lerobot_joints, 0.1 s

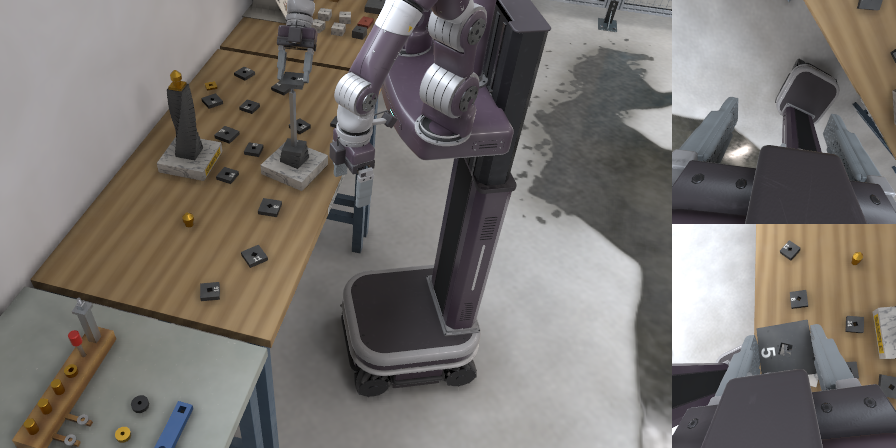R joints 9 7 24 123 -110 -44 38, 381 -89 309, 19 64 -75, 96 -29 0, 56. L joints 35 3 15 122 0 40 -18, 303 358 322, 1 0 -100, 29 -96 0, 94. Torso joints 858. Base. Camera 496 1361 1224, -11 -70 -71, -99 14 2
{"right_j1.pos": 8.7, "right_j2.pos": 7.4, "right_j3.pos": 24.1, "right_j4.pos": 123.1, "right_j5.pos": -109.8, "right_j6.pos": -44.4, "right_j7.pos": 37.5, "right_grip.pos": 59, "left_j1.pos": 35.2, "left_j2.pos": 3.2, "left_j3.pos": 14.7, "left_j4.pos": 121.6, "left_j5.pos": 0.3, "left_j6.pos": 40.0, "left_j7.pos": -18.3, "left_grip.pos": 100, "t1.pos": 857.7, "forward.pos": 0.0, "left.pos": 0.0, "turn_left.pos": 0.0}

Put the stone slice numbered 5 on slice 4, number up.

{"right_j1.pos": 7.7, "right_j2.pos": 8.0, "right_j3.pos": 24.7, "right_j4.pos": 122.3, "right_j5.pos": -107.9, "right_j6.pos": -43.9, "right_j7.pos": 36.7, "right_grip.pos": 49, "left_j1.pos": 35.2, "left_j2.pos": 3.2, "left_j3.pos": 14.7, "left_j4.pos": 121.6, "left_j5.pos": 0.4, "left_j6.pos": 40.0, "left_j7.pos": -18.4, "left_grip.pos": 100, "t1.pos": 857.7, "forward.pos": 0.0, "left.pos": 0.0, "turn_left.pos": 0.0}
